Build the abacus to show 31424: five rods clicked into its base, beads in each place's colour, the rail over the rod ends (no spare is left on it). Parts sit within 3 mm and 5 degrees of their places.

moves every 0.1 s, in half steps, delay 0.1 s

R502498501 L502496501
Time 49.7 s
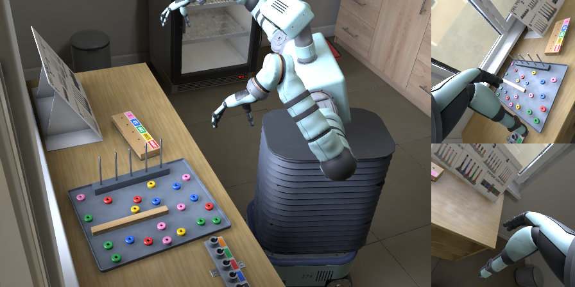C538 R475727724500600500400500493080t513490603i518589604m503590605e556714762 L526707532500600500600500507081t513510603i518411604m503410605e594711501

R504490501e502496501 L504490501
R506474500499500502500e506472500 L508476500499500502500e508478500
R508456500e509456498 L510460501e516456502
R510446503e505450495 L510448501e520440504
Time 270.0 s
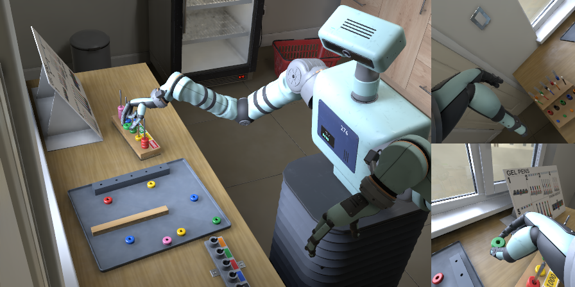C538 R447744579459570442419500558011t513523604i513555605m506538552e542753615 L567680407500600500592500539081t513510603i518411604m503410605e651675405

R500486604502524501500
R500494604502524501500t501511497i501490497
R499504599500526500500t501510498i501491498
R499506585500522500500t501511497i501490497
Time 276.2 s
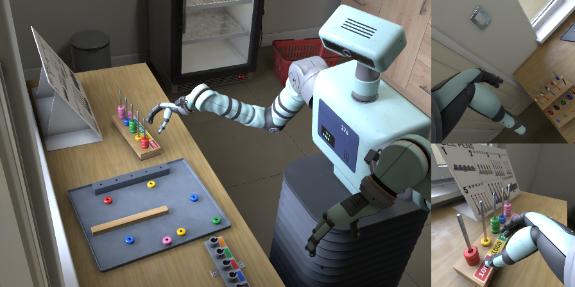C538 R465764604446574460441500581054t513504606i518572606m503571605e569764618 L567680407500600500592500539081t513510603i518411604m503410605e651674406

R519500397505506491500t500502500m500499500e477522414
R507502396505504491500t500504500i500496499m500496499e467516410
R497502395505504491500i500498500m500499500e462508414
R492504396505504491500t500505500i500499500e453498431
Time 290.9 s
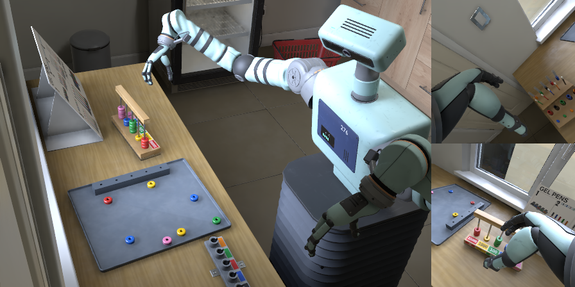C538 R468733627521590463413500450060t513503605i518576605m503576605e542725642 L567680407500600500592500539081t513510603i518411604m503410605e651674405

done
